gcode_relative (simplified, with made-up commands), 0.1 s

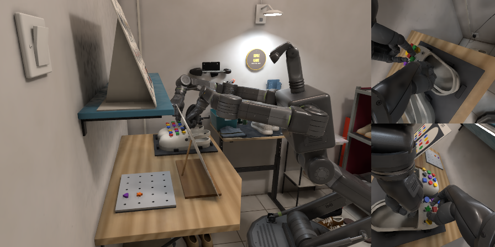R 658 -120 118, 2 6 -100, 24 97 6, 8, tips 15 30 125, 15 63 126, 6 43 74, -10 40 66, -22 39 60. L 564 -113 53, -19 12 -97, -97 11 20, 0, tips 32 -78 94, 29 -110 122, 5 -40 64, -10 -38 59, -22 -38 54. Base. Camera 459 1252 514, 11 -95 -29, -99 -11 -1

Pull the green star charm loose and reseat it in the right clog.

T1 G91 G1 X-0.1 Y-0.5 Z-1.7 A0.0 B0.0 C0.0 S8.1
T2 M100 (index) 0.1 -0.1 -1.0
